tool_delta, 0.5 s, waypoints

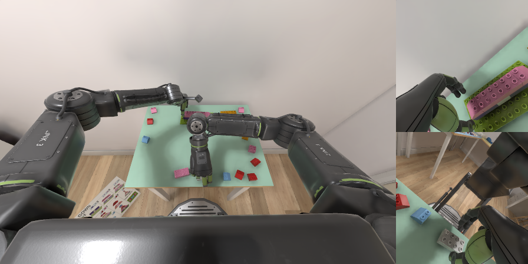R 28 541 174, 1 100 0, 12 0 -99, 54, tips 15 12 125, 24 81 125, 7 81 125, -10 40 66, -22 40 59. L -77 534 521, -2 100 2, -9 2 -100, 54, tips 15 -11 125, 24 -81 126, 7 -81 126, -10 -40 61, -21 -39 55. Base. Head -1 55. Camera 1346, 0 82 57, 100 0 0

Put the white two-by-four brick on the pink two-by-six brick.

R499500500500500500501t500500500i500500500m500500500r500500500l500500500 L403485484506483566499t500499500i500500500m500500500r500499505l500500504 B500500500 E499499
